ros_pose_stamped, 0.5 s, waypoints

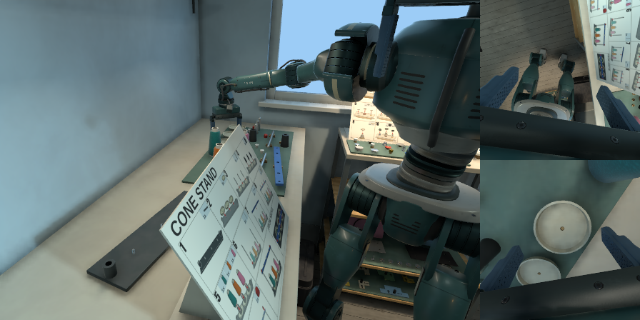R -79 -749 887, -2 -1 -100, 91 -42 -2, 110. L 352 -9 1257, 0 0 -100, 0 -100 0, 110. Base. Camera 772 36 1295, -70 -58 -42, -65 76 3
right_pose: {position: {x: -0.0792, y: -0.7487, z: 0.8868}, orientation: {x: -0.842, y: -0.540, z: 0.012, w: 0.003}}
right_gripper: {position: 0.1100}
left_pose: {position: {x: 0.3521, y: -0.0087, z: 1.2572}, orientation: {x: 1.000, y: 0.000, z: 0.000, w: 0.000}}
left_gripper: {position: 0.1100}
base: {forward: 0.0000, left: 0.0000, turn_left: 0.000}

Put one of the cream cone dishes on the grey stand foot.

right_pose: {position: {x: -0.0726, y: -0.7460, z: 0.8522}, orientation: {x: -0.842, y: -0.540, z: 0.013, w: 0.003}}
left_pose: {position: {x: 0.3520, y: -0.0088, z: 1.2572}, orientation: {x: 1.000, y: 0.000, z: -0.001, w: 0.000}}
base: {forward: 0.0001, left: 0.0001, turn_left: 0.000}
